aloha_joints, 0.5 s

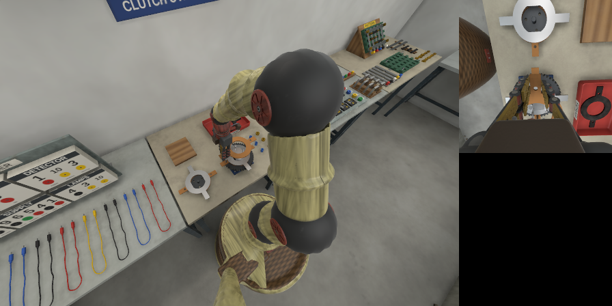R joints 10 -9 33 116 0 40 -100, 418 -68 170, -1 0 -100, 100 0 -1, 26. Torso joints 253. Camera 33 152 880, 44 -30 -85, -55 -83 0
[0.177, -0.150, 0.582, 2.019, 0.002, 0.696, -1.744, 0.19, 0.253]

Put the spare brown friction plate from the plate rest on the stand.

[0.179, -0.135, 0.598, 2.018, -0.004, 0.666, -1.742, 0.13, 0.253]
